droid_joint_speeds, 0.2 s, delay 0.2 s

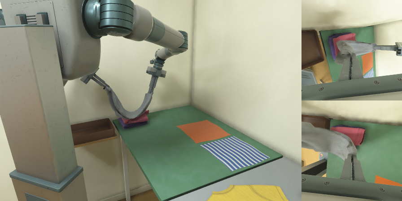R joints 76 19 -96 56 103 -73 -11, 703 -104 1009, -18 26 -95, 67 -67 -31, 4. L joints 6 13 -5 130 39 -92 69, 535 137 1071, 49 -51 -71, 50 -50 71, 4. Torso joints 945. Base. Camera -560 -599 1414, 88 35 -33, 36 -93 -3

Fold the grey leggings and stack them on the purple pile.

[-0.09, -0.10, 0.03, -0.27, -0.01, 0.01, -0.17, 1.00, -0.20, 0.06, 0.11, -0.10, 0.12, 0.29, -0.23, 1.00, 0.000, 0.000, 0.000, 0.00]
